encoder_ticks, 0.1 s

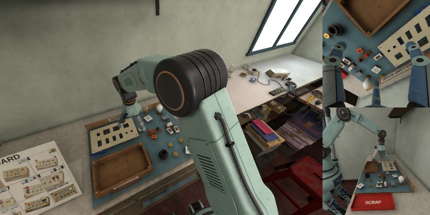R joints -17 28 87 -4 58 -4, 506 156 194, -1 -1 -100, 92 40 -2, 142, tips 0 -82 147, 71 41 147, -71 41 147. Torso joints 260. Base. Camera 50 180 732, 67 -26 -70, -36 -93 0
1852,2366,3037,2006,2706,2000,142,0,-82,147,71,41,147,-71,41,147,260,0,0,2048

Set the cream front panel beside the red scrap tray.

1817,2454,2937,2003,2714,2123,142,0,-82,147,71,41,147,-71,41,147,260,0,0,2048
